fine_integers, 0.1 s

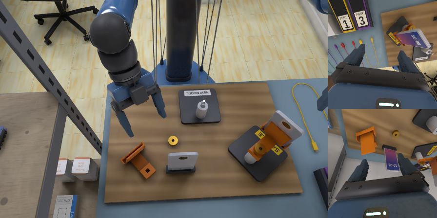R 588 -168 1006, 42 23 -88, -52 86 -2, 84. L 622 269 1086, 10 -2 -99, -35 -93 -2, 94. Base. Camera 838 -128 1509, -49 1 -87, 5 100 -1
58818,-16840,100620,-7188,25540,1486,8380,62238,26919,108620,30835,-5661,1678,9400,0,0,0

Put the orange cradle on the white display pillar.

60957,-19895,100181,-8447,25627,1787,8380,62232,26895,108626,30838,-5662,1674,9400,-3,-3,-4
